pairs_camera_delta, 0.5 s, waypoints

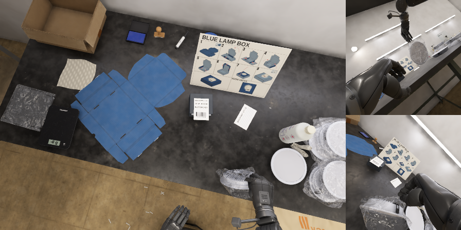R 303 261 828, 3 -4 100, 11 -99 -5, 0, tips 12 43 124, 22 48 125, 6 52 128, -12 47 122, -28 49 109. L 55 462 980, 52 -48 70, -37 62 69, 40, tips 15 -19 124, 21 -75 125, 4 -75 125, -12 -75 122, -27 -77 109. Base. Camera 1113, 0 -23 -97

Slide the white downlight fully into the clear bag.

R: position x=+0 y=+0 z=-1 thumb thumb_x=+7 thumb_y=+30 thumb_z=-15 index index_x=-3 index_y=-17 index_z=-8 middle middle_x=-1 middle_y=-14 middle_z=-7 little little_x=+0 little_y=+1 little_z=+0 | L: position x=+0 y=+0 z=+0 grip=+1 thumb thumb_x=+0 thumb_y=+0 thumb_z=+0 index index_x=+0 index_y=+0 index_z=+0 middle middle_x=+0 middle_y=+1 middle_z=+0 ring ring_x=+0 ring_y=-1 ring_z=+0 | base forward=+0 left=+0 turn_left=+0.0
